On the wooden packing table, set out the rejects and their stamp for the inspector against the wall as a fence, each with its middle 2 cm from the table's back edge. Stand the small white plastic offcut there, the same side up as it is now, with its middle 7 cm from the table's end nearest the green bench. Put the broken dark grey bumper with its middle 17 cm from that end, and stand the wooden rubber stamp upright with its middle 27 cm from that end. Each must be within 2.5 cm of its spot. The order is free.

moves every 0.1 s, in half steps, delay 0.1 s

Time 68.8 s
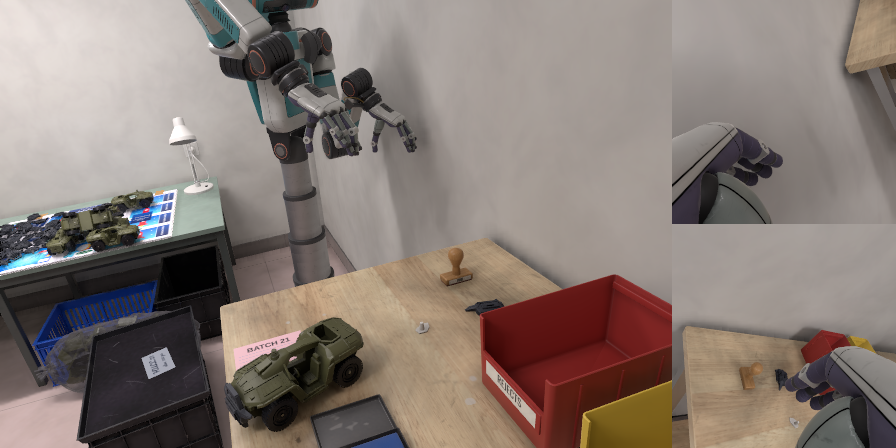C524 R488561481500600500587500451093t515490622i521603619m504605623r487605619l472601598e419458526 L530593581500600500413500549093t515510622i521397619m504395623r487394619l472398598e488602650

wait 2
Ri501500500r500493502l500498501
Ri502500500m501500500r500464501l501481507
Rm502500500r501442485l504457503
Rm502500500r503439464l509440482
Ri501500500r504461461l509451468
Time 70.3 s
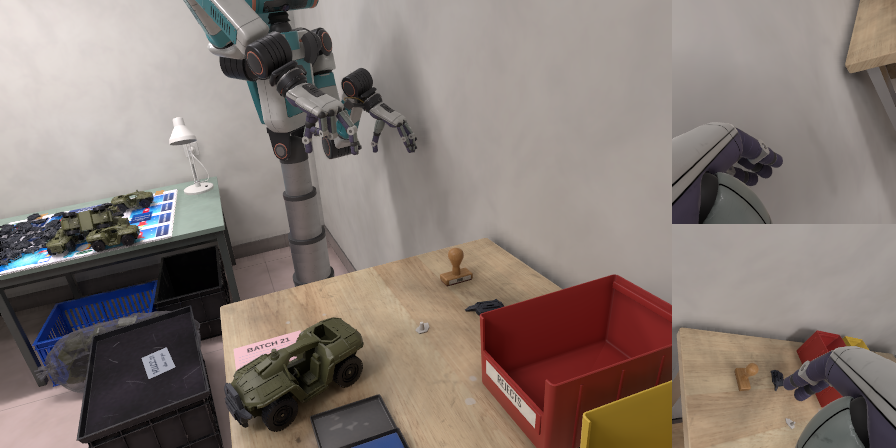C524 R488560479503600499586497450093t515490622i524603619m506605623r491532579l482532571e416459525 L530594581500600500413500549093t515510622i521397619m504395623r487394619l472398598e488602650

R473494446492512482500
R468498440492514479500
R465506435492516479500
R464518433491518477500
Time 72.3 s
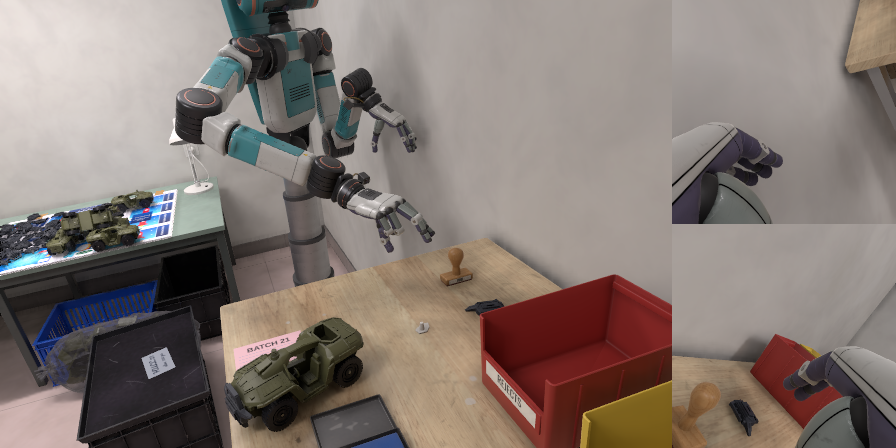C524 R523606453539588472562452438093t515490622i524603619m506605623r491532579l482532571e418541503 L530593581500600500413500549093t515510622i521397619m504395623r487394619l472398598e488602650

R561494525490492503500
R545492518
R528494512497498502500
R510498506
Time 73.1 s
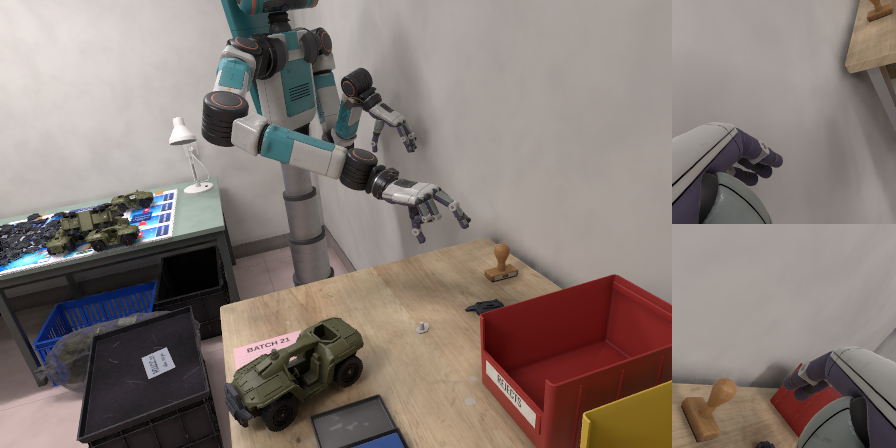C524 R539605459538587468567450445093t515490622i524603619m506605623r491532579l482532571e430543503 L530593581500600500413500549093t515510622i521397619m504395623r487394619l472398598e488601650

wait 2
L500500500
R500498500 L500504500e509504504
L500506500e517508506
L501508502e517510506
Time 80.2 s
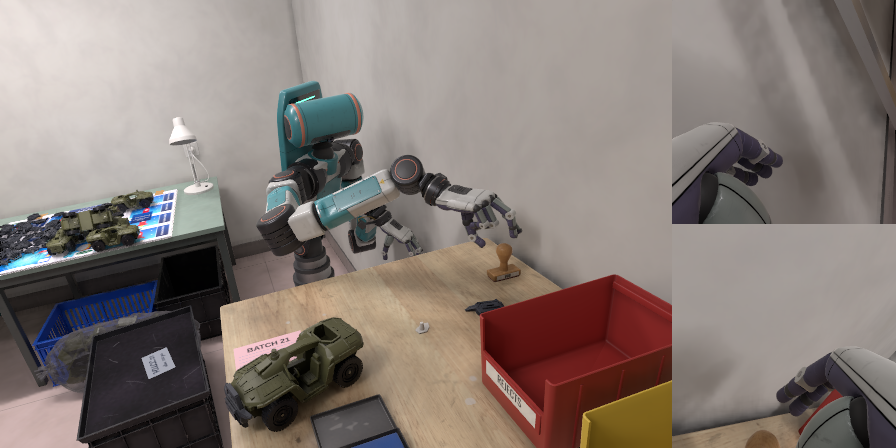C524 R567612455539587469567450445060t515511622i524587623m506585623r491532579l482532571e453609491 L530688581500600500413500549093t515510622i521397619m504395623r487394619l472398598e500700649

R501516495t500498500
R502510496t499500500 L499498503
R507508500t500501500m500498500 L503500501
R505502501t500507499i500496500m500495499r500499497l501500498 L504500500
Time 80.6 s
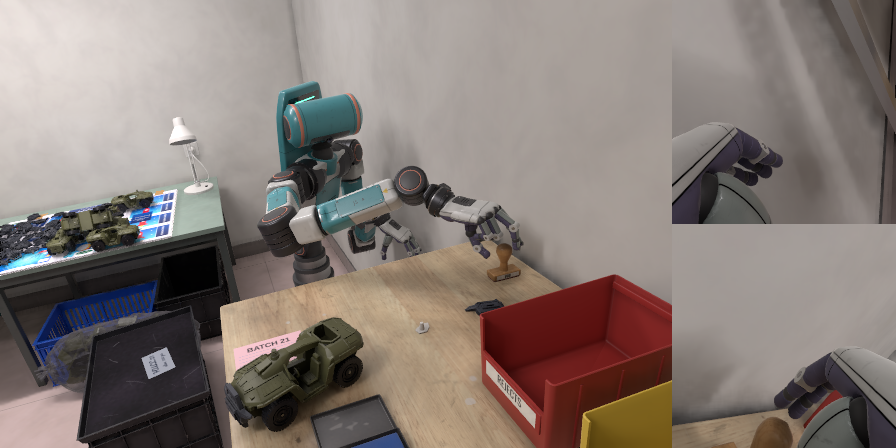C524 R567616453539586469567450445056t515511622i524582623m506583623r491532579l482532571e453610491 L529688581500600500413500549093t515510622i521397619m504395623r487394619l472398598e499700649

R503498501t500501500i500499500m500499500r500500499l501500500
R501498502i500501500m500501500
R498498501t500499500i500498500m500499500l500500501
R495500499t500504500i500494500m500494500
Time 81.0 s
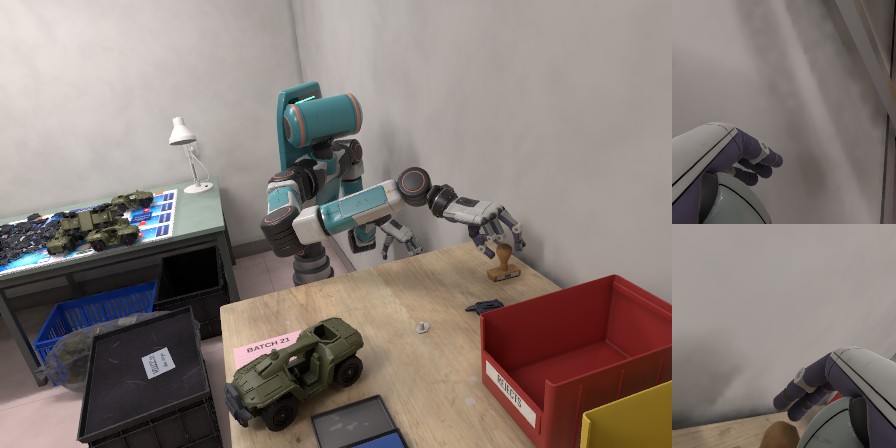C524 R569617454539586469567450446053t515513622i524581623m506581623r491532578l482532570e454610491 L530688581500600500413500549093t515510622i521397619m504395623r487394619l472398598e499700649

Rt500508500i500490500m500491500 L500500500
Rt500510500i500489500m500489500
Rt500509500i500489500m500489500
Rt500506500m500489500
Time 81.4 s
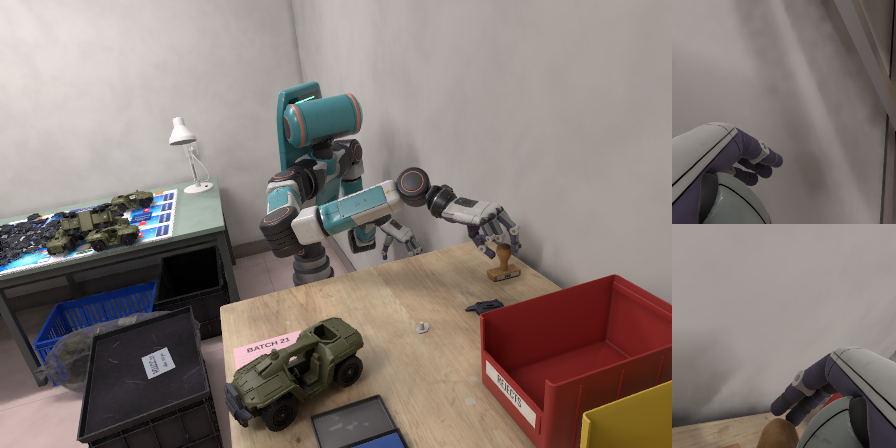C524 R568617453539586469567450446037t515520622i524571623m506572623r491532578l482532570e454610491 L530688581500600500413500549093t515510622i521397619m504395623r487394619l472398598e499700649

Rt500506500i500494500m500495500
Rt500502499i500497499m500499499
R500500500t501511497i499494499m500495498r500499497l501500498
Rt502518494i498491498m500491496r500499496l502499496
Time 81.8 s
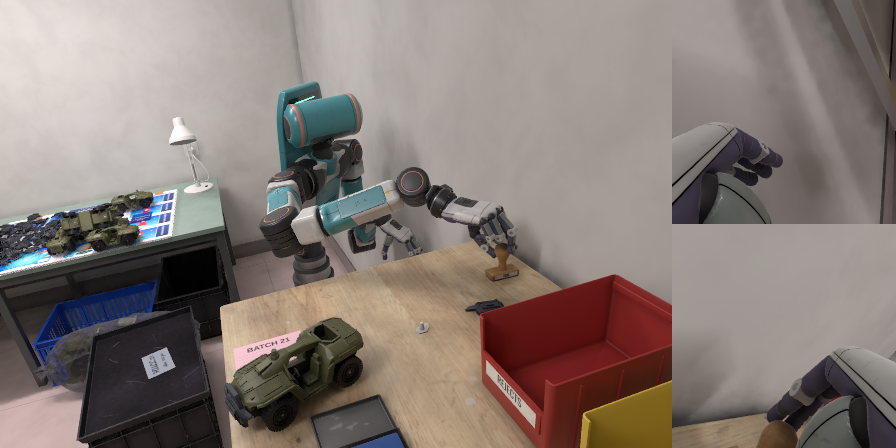C524 R568617453539586469567450446026t515524623i524564623m506566624r491532578l482532570e454610491 L530688581500600500413500549093t515510622i521397619m504395623r487394619l472398598e499700649

R500498500t501514496i499494498m500493497r500499496
R500490500t501516496i499491498m500491497r500499496l502500496
R500480500r500499496l502500496
R502474499r500499496l501499496
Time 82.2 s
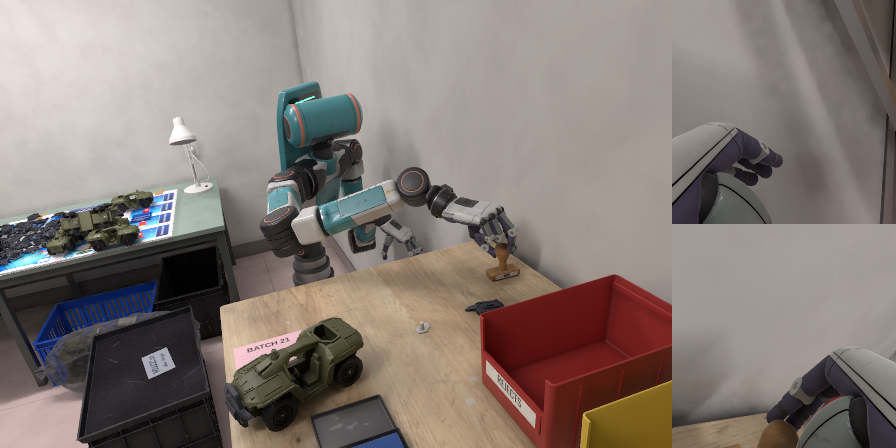C524 R568616453539586469567450446023t515525622i524562623m506565623r492530574l483531565e454610491 L530688581500600500413500549093t515510622i521397619m504395623r487394619l472398598e499700649

R503476498t501516495i499493498r500499496l501499496
R502486499r500499496l500499496
hold
Rr500499496l500500498
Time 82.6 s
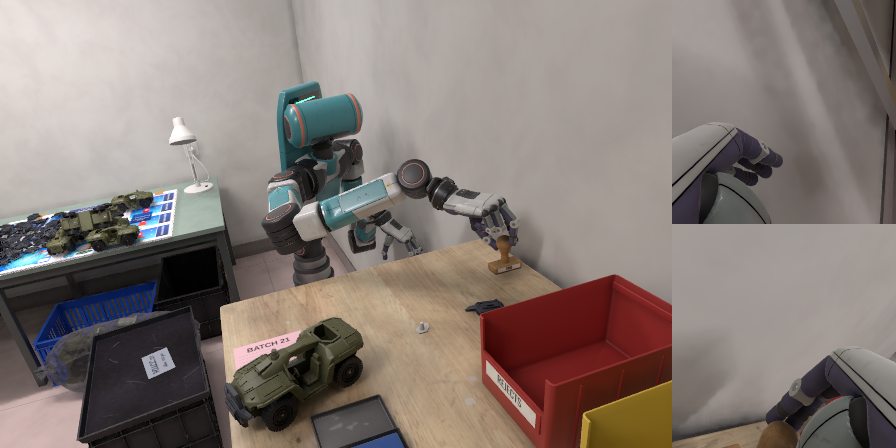C524 R569612453539587469567450446023t515525622i524562623m506565623r492529570l484530560e455609491 L530688581500600500413500549093t515510622i521397619m504395623r487394619l472398598e499700649

R500498500
Rr500500496l501501499
R507498492 L499500498
R516496479500502500500
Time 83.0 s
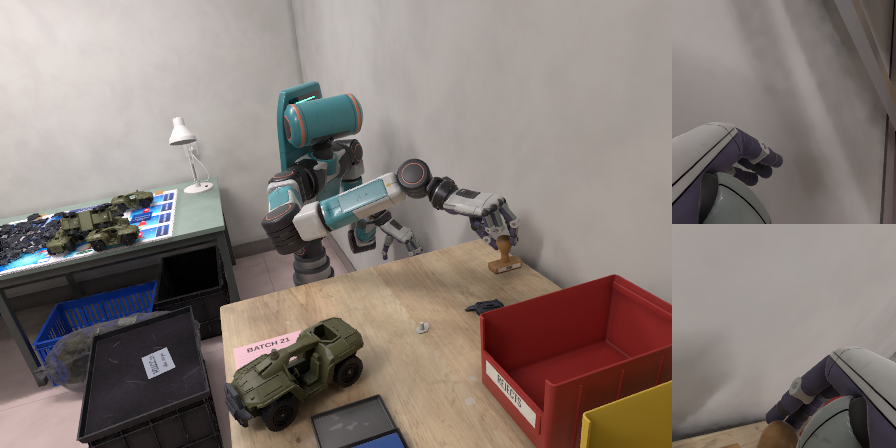C524 R569612452539586469567450446023t515525622i524562623m506565623r492528567l483530558e456608491 L530688581500600500413500549093t515510622i521397619m504395623r487394619l472398598e500700649

R530496464500504500500r500500497 L500498500
R540492454500504500500 L499498503
R549494446500506500500t501517495m499491497 L498498504
R551494440497506499500t501520493i498492498m499490496
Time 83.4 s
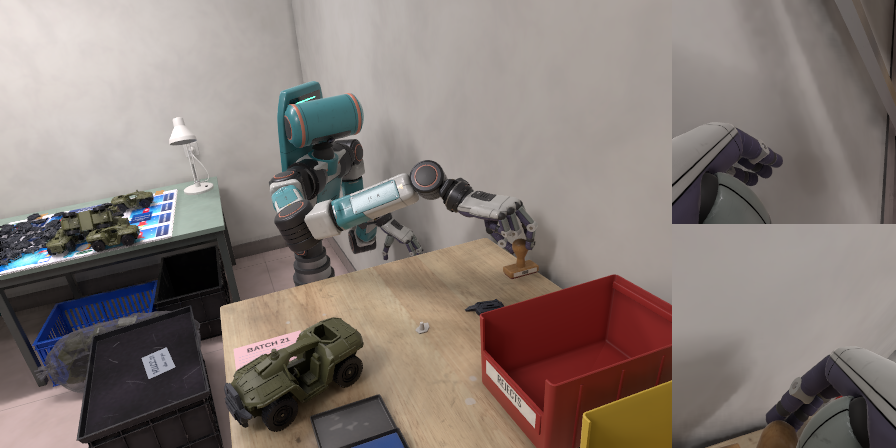C524 R577611444538587468566450444023t515525622i524562623m506565623r492529565l484531557e469607494 L530688581500600500413500549093t515510622i521397619m504395623r487394619l472398598e499700649

R545504446497504499500t502522493i498491498m500489496 L499500498
R533512458499504498500t502522492i498490498m500488496
R522516474
R514518487
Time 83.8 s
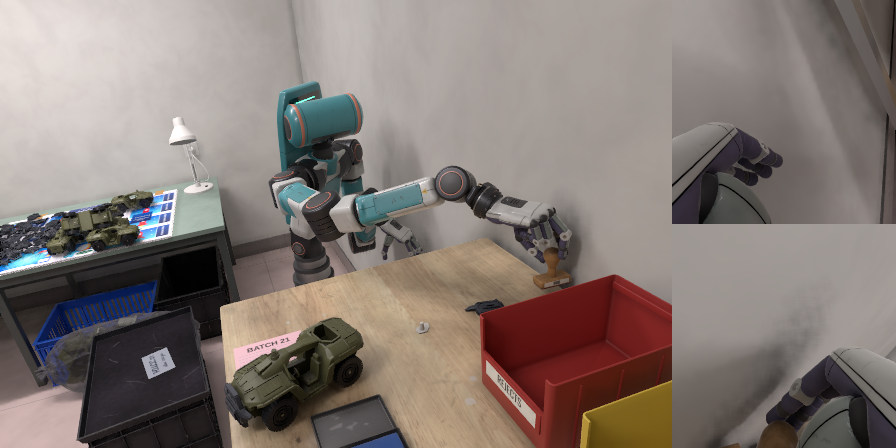C524 R586612434537587467565450442023t515526622i524562623m506565623r492529565l484531557e481606498 L530688581500600500413500549093t515510622i521397619m504395623r487394619l472398598e499700649

R508516498t501519494i499493498m500490496l500501500e508500502
R508514502t501516495i499495499m500492497
R504506502t501517495 L498500501
R504502502l500500501 L500500500
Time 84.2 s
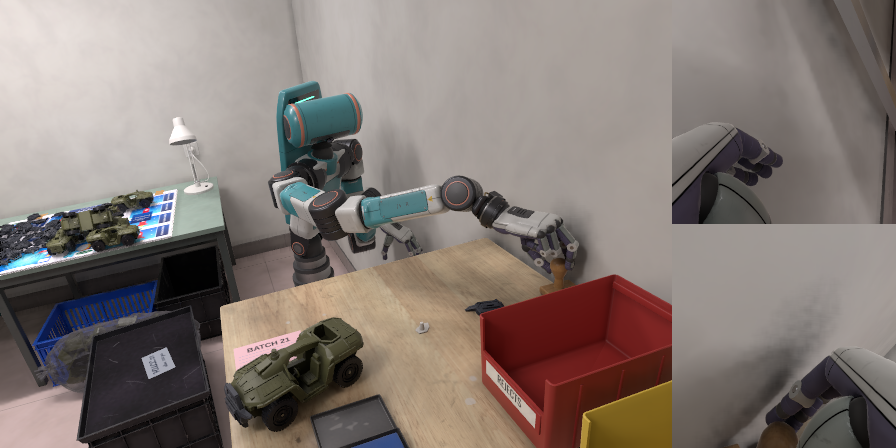C524 R588616432538586466564450442023t515525622i524561623m507564623r492529564l483531556e483607499 L530688581500600500413500549093t515510622i521397619m504395623r487394619l472398598e499700649

R501500502
L500498500
Rt502513497i499496499m499494498
R498500501t501504499i500499500m500498499l501500500
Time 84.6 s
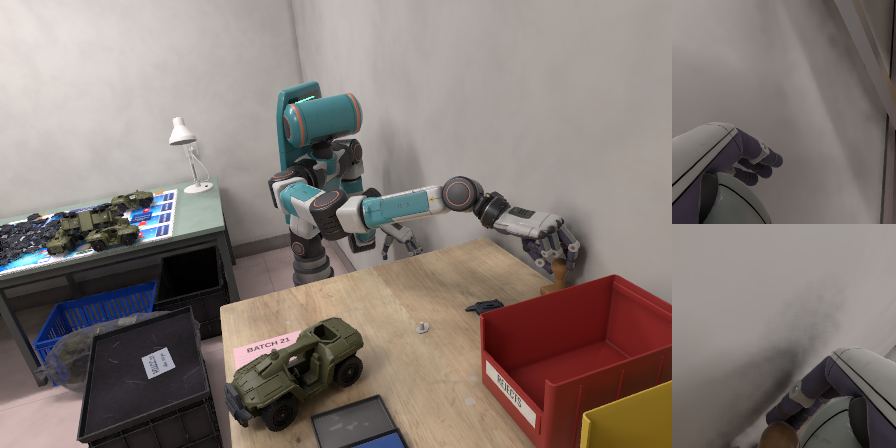C524 R588617432538586466564450442023t515525622i524562623m506564623r492529564l483531557e483607499 L530688581500600500413500549093t515510622i521397619m504395623r487394619l472398598e499700649

Rt500499500i500501500m500501500r500500501l500500499
Rr500500501l500500499
Rt500499500i500501500m500501500r500501500l500500501
Rt500499500i500501500r500500499l500500501
Rt500497500i500504500m500503500r500500501
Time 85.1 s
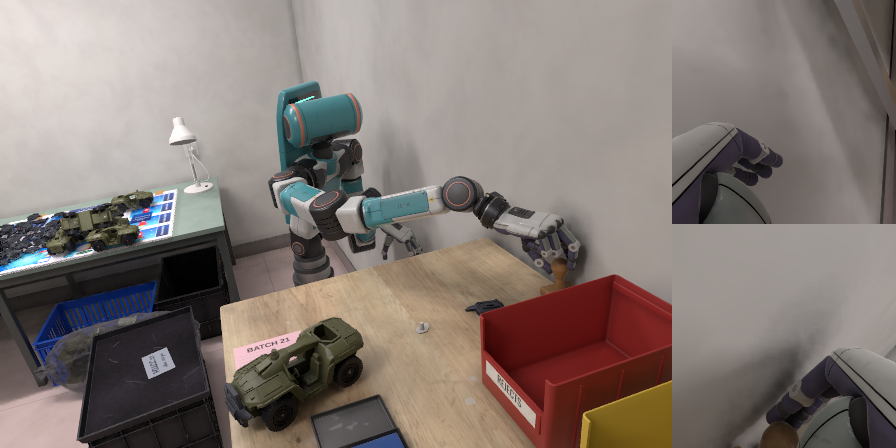C524 R588617433538586466564450442027t514523622i524563623m506566623r492529565l483531556e483607499 L530688581500600500413500549093t515510622i521397619m504395623r487394619l472398598e499700649

Rt500495499i500511500m500508499r500500503l500499504
Rt501495500i500513500m500508500r499501506l500500508
R500498500t501497500i500508500l500500506
Rt501500501m500502500l500501508
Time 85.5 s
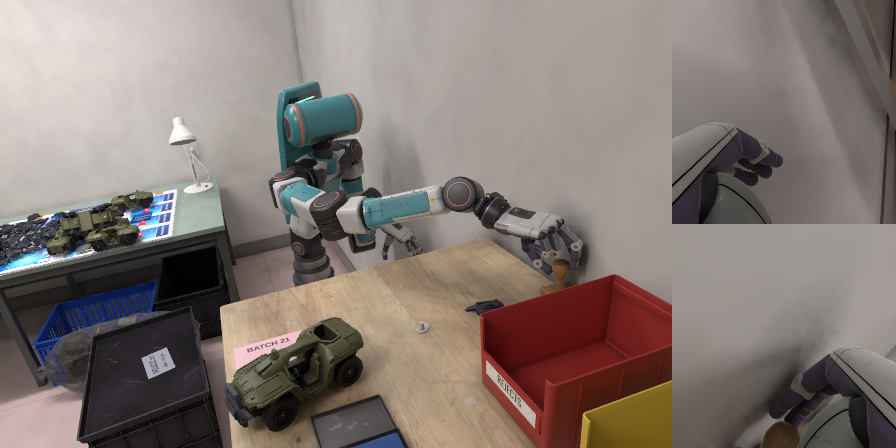C524 R588617433538586466564450442039t514519622i524573623m506573623r492529568l482531560e483607499 L530688581500600500413500549093t515510622i521397619m504395623r487394619l472398598e499700649

R498498501t500502500i500501500r500501503l500501505
R499498503r500501503
R497498502i500503500r500501503
Rr500501503l500501502
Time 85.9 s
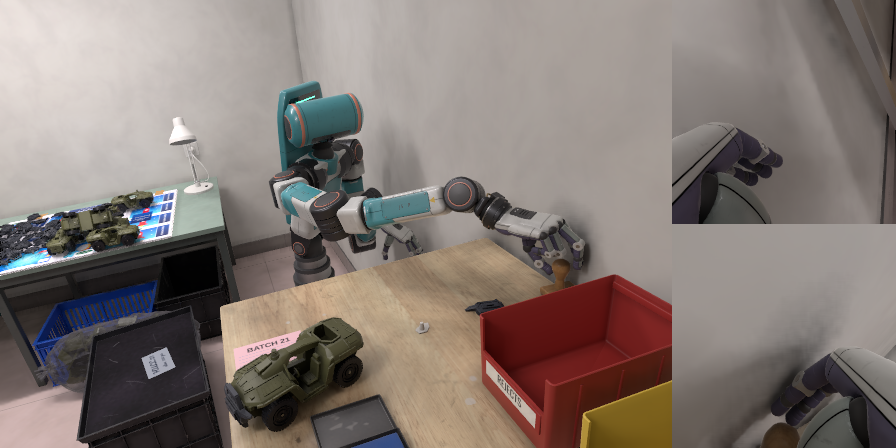C524 R588617432537586466564450442040t515519622i524574623m506575623r492531574l482532567e483607499 L530688581500600500413500549093t515510622i521397619m504395623r487394619l472398598e499700649

Ri500501500l500501502
R506500503i500499500r500500502l500501502
Rl500500503
R504498502
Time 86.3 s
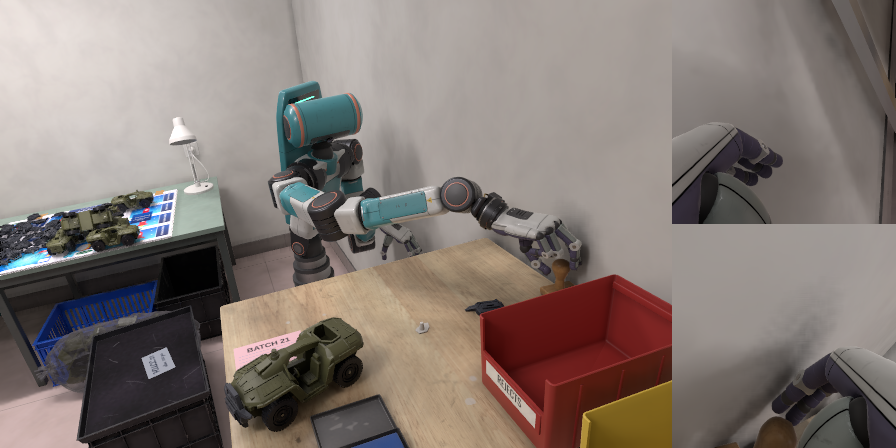C524 R588617432538586466564450442040t515520622i524575623m506575623r492531577l482533569e483607499 L530688581500600500413500549093t515510622i521397619m504395623r487394619l472398598e499700649

Rl500500501
Rl501500501
hold
R497498499i501502500
R494494501t500497500i501505500m500503500
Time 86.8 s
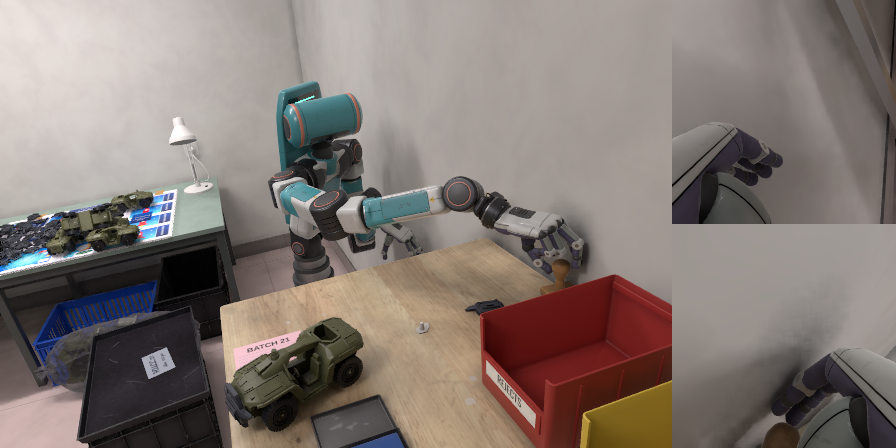C524 R588617433538586466564449442040t515520622i523574623m506575623r492531578l482532571e483607499 L530688581500600500413500549093t515510622i521397619m504395623r487394619l472398598e499700649

R489484504t500494500i501510500m500507500
R482468508501500502500t500491500i500510500m500510500
R472452516503502501500t500489500i500510500m500511500
R461454513506508503500t500490500i500507500m500509500
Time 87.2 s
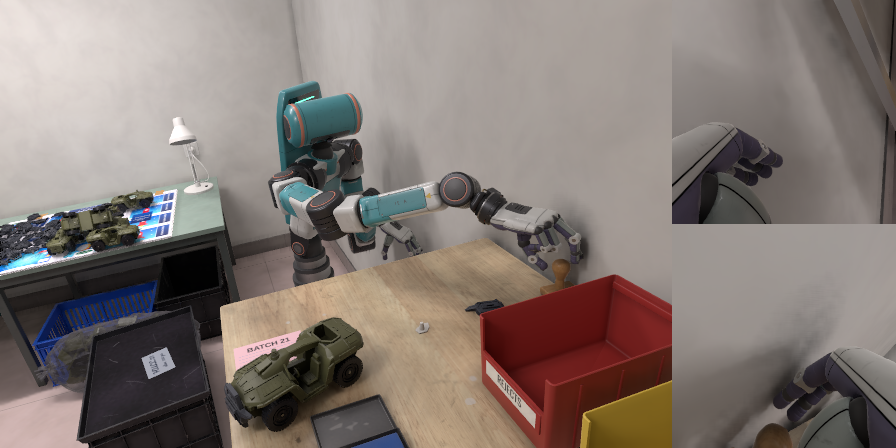C524 R586613433537587467564450442052t515515622i524583623m506581623r492531578l482532571e481606498 L530688581500600500413500549093t515510622i521397619m504395623r487394619l472398598e499700649

R453470502516518507500t500494500
R452490493521524509500
R452506484521524509500
R451512480522524510500
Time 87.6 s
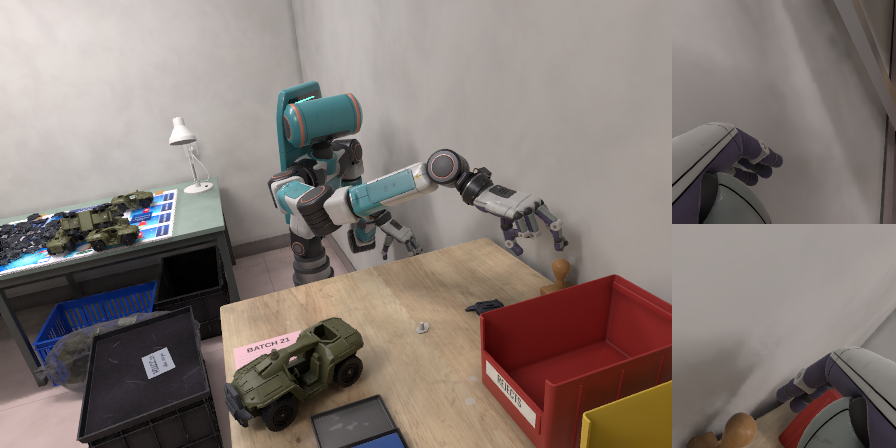C524 R576607435530591471558459430069t515506622i524590623m506590623r492531578l482532571e477602497 L530688581500600500413500549093t515510622i521397619m504395623r487394619l472398598e499700649

R451514480522524510500
R453514483521524509500
R451516480521526509500
R453516479520526511500
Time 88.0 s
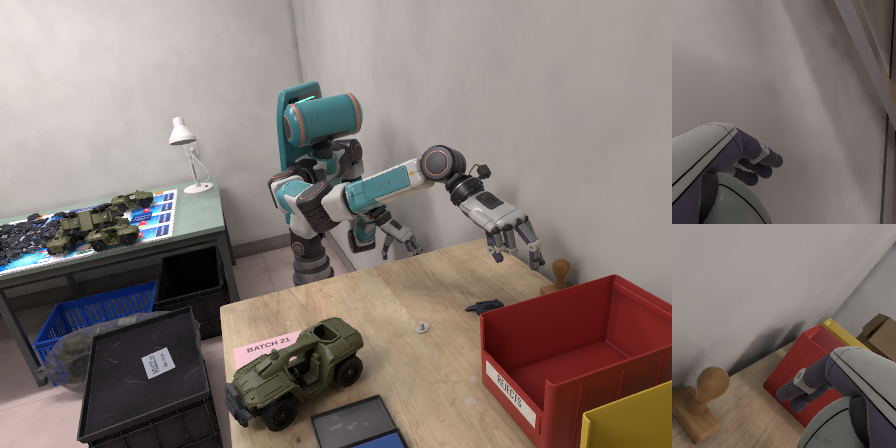C524 R565611430519597483546476415069t515505622i524590623m506590623r492531578l482532571e477600498 L530688581500600500413500549093t515510622i521397619m504395623r487394619l472398598e499700649

R454514480520524511500
R458516483519522510500
R461518485516520507500
R472520491512514505500
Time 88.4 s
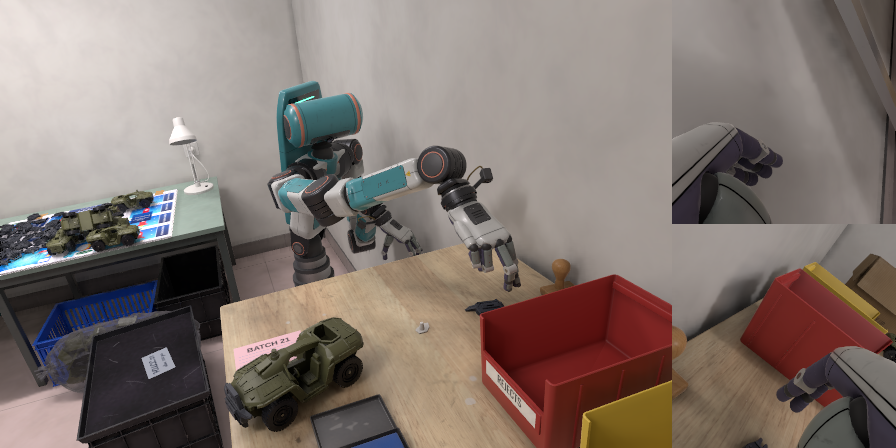C524 R555615426510599496530493405069t515505622i524590623m506590623r492531578l482532571e481597500 L530688581500600500413500549093t515510622i521397619m504395623r487394619l472398598e499700649

R484524493506508503500
R494520497504504502500 L500500500
hold
L498498501
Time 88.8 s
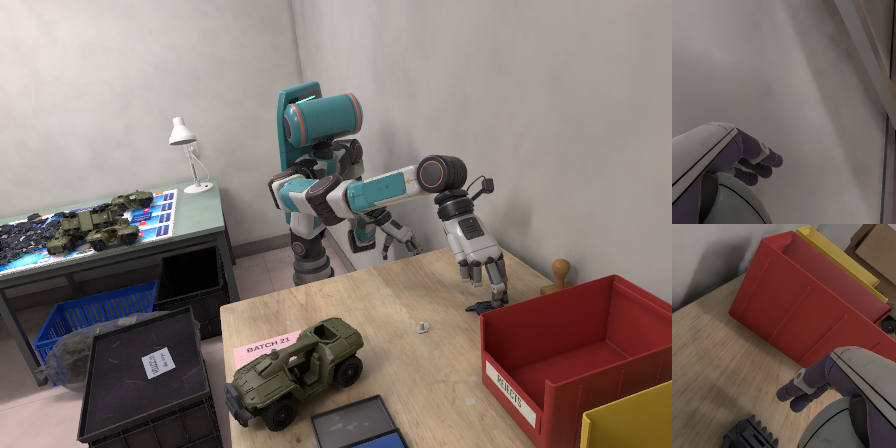C524 R551620425507600502523500403069t515505622i524590623m506590623r492531578l482532571e483597500 L530688581500600500413500549093t515510622i521397619m504395623r487394619l472398598e499700649

hold
hold
hold
hold
hold
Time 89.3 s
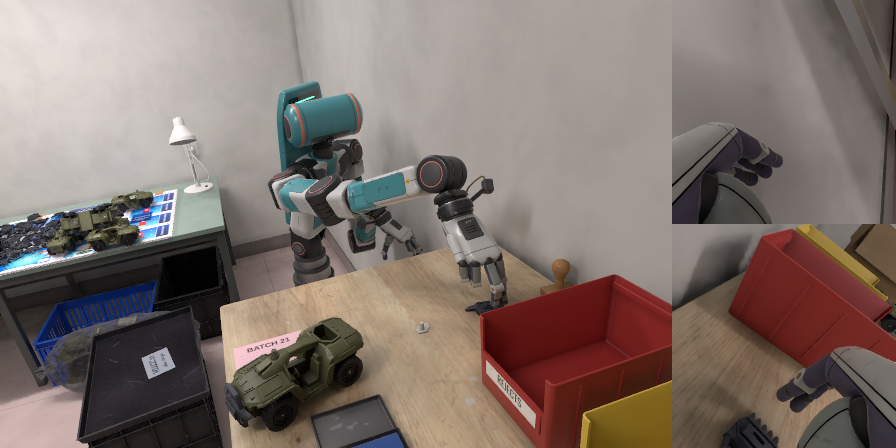C524 R551620425507600502523500403069t515505622i524590623m506590623r492531578l482532571e483597500 L530688581500600500413500549093t515510622i521397619m504395623r487394619l472398598e499700649

R498498501
hold
hold
R501498502
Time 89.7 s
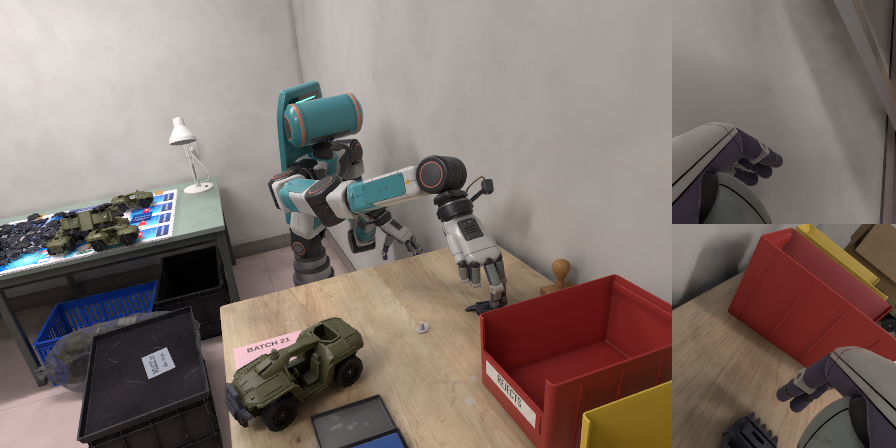C524 R550619425507600502523500403069t515505622i524590623m506590623r492531578l482532571e482598500 L529688581500600500413500549093t515510622i521397619m504395623r487394619l472398598e499700649

R504502500 L502500499
R506510499
R506518499 L500498500
R505528497
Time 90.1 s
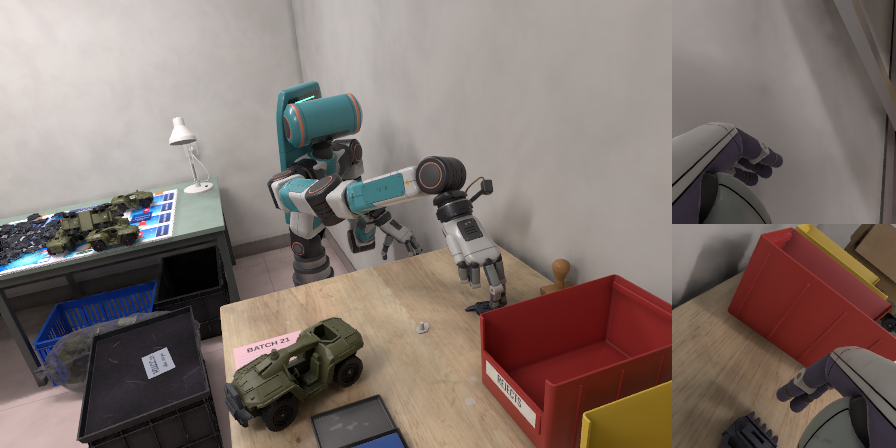C524 R551620425507600502523500403069t515505622i524590623m506590623r492531578l482532571e483598501 L530688581500600500413500549093t515510622i521397619m504395623r487394619l472398598e499700649

R504532495
R501526495 L498500501
R501516497
R501512497e497498499
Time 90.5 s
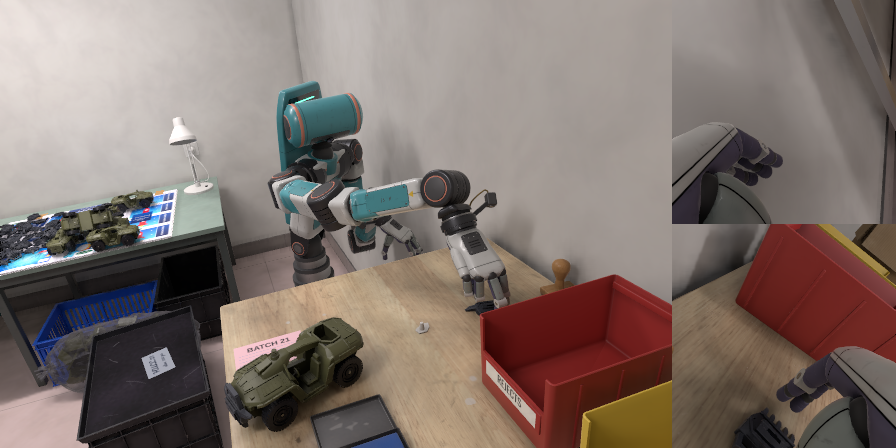C524 R552627424507600502523500403069t515505622i524590623m506590623r492531578l482532571e483602500 L530688581500600500413500549093t515510622i521397619m504395623r487394619l472398598e499700649

R503512498
hold
hold
hold
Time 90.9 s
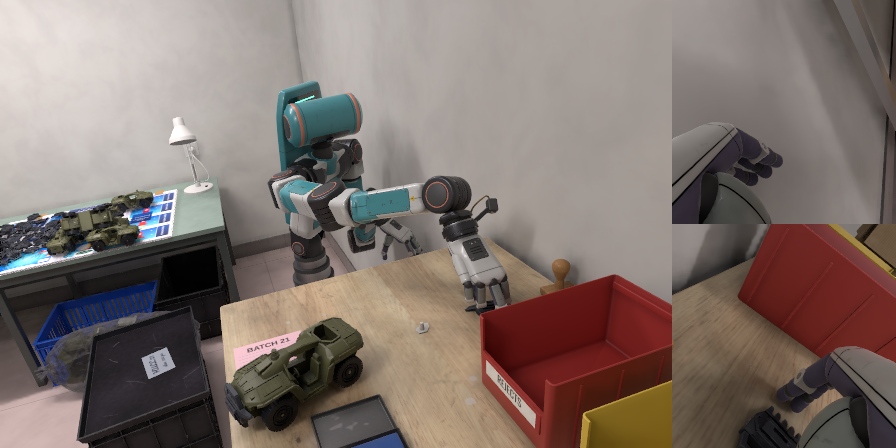C524 R553629423507600501523500403069t515505622i524590623m506590623r492531578l482532571e483601500 L530688581500600500413500549093t515510622i521397619m504395623r487394619l472398598e499699649

Rt500503500i499498500m500497500
Rt500507500i499494500m500493500
Rt500510500i500491500m500490500
Rt500510500i500490500m500488500
Rt500508500i500490500m500488500
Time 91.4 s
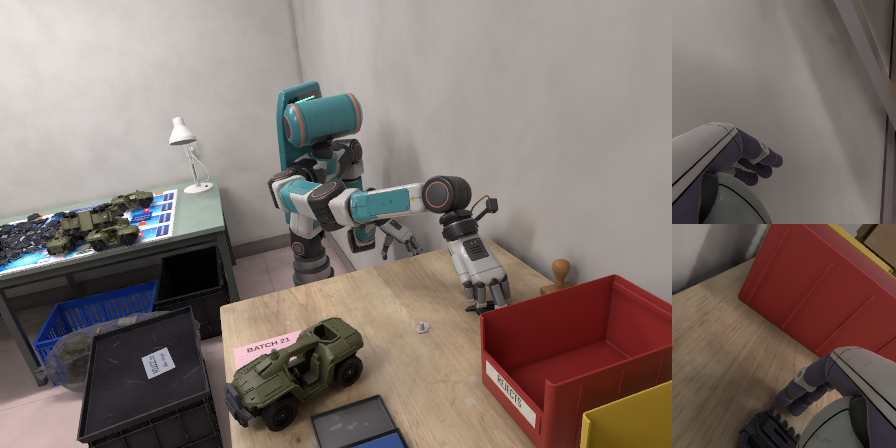C524 R553629423507600501523500403056t515513622i524582623m506584623r492531578l482532571e483601500 L530688581500600500413500549093t515510622i521397619m504395623r487394619l472398598e499699649

Ri500495500m500495500
Rt500504500i500495500m500495500
Rt500496500i500498500m500499500
Rt500500499i500496500m500496499r500499497l501500498
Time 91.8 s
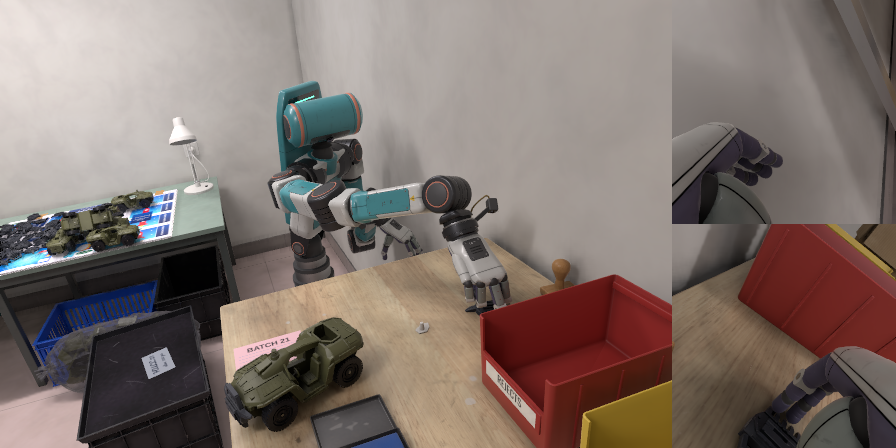C524 R553629423507600501523500403044t515517622i524576623m506577623r492531578l482532571e483601500 L530688581500600500413500549093t515510622i521397619m504395623r487394619l472398598e499699649

Rt501501499m500497499r500499496l501499497
Rt501506499i500494499m500494499r500499496l501499496
Rt500506499i499493499r500499496l501499496
Rt500506499m500496500r500499496
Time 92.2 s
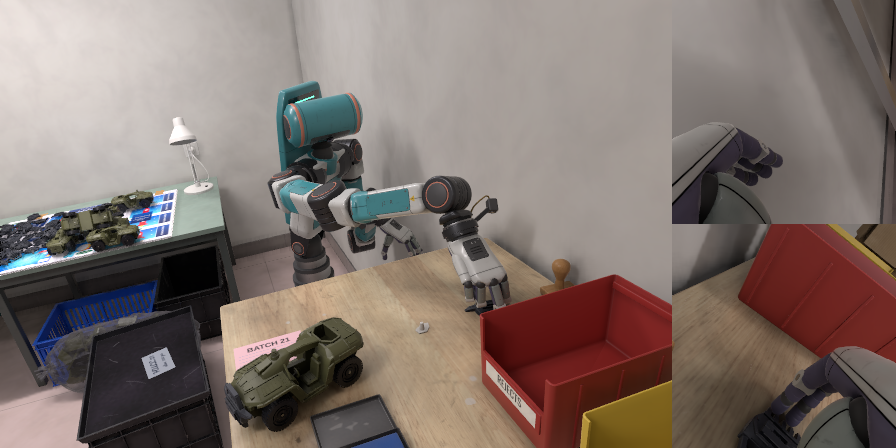C524 R553629423507600501523500403042t515516622i524574623m506573622r492530575l482531567e483601500 L530688581500600500413500549093t515510622i521397619m504395623r487394619l472398598e499699649

Rt500507499r500499496l501500497
Rr500499496
R502502503r500500497
R508502509500498500500
R517502520500494500500
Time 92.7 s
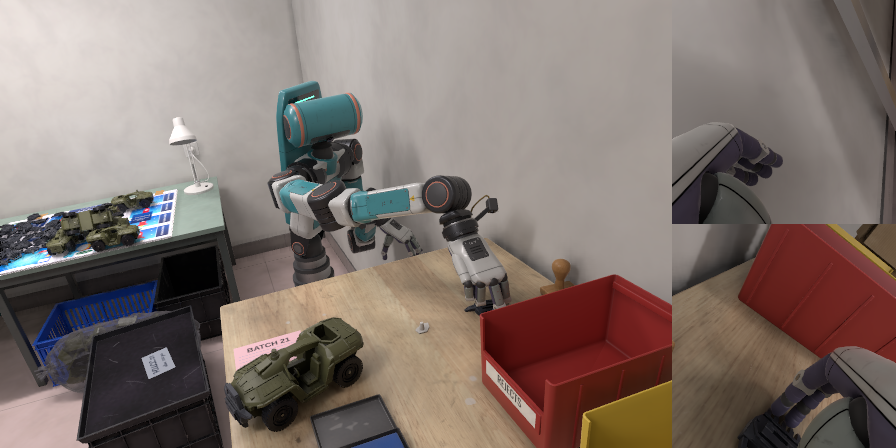C524 R553629423507600501523500403041t515516622i524573623m506573623r492529571l483531563e483601500 L530688581500600500413500549093t515510622i521397619m504395623r487394619l472398598e499699649

R525502532500488500500
R534502543501478502500
R543502554501472502500
R550502561502468499500
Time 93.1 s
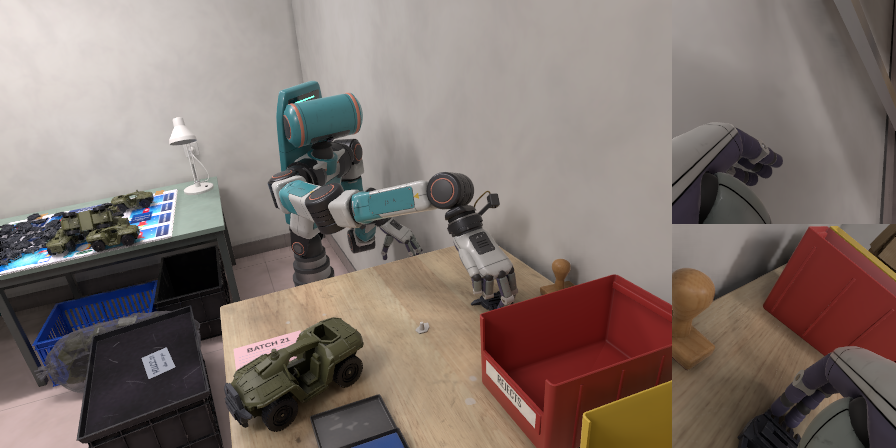C524 R558629430507600502532499405041t515516622i523573623m506573623r492529570l483531563e482602499 L530688581500600500413500549093t515510622i521397619m504395623r487394619l472398598e499699649

R553500564502464499500 L500498500
R555502563501464502500
R553502564501464502500
R545502557502472499500
